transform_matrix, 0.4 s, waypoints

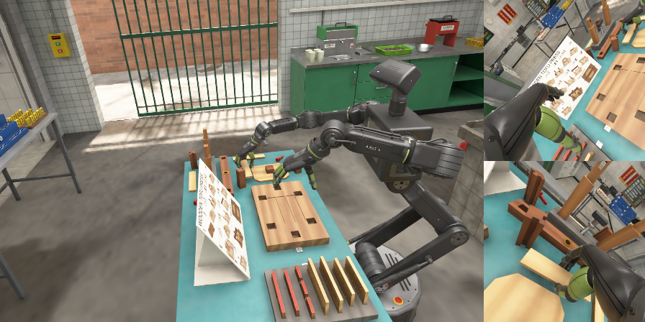R 658 -197 42, 1 0 -100, 99 15 1, 31, tips 15 23 124, 24 68 125, 6 69 125, -10 40 63, -21 40 57. L 481 381 313, 0 0 -100, -94 34 0, 96, tips 15 12 123, 21 -106 124, 4 -106 125, -13 -107 122, -28 -104 102. Base. Camera 612 1253 903, 4 -87 -49, -100 -1 -6
right matrix: -0.155 0.988 0.011 0.658 0.988 0.155 -0.003 -0.197 -0.005 0.011 -1.000 0.042; gripper: 0.031; thumb: 0.015 0.023 0.124; index: 0.024 0.068 0.125; middle: 0.006 0.069 0.125; ring: -0.010 0.040 0.063; little: -0.021 0.040 0.057
left matrix: -0.341 -0.940 -0.001 0.481 -0.940 0.341 0.004 0.381 -0.003 0.002 -1.000 0.313; gripper: 0.096; thumb: 0.015 0.012 0.123; index: 0.021 -0.106 0.124; middle: 0.004 -0.106 0.125; ring: -0.013 -0.107 0.122; little: -0.028 -0.104 0.102
base: 0.000 0.000 0.000

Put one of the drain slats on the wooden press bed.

right matrix: -0.164 0.987 0.004 0.569 0.987 0.164 -0.005 -0.128 -0.006 0.003 -1.000 0.076; gripper: 0.016; thumb: 0.017 0.043 0.119; index: 0.023 0.056 0.122; middle: 0.006 0.059 0.122; ring: -0.010 0.040 0.060; little: -0.021 0.040 0.054
left matrix: -0.335 -0.942 -0.003 0.481 -0.942 0.335 0.001 0.381 0.000 0.003 -1.000 0.313
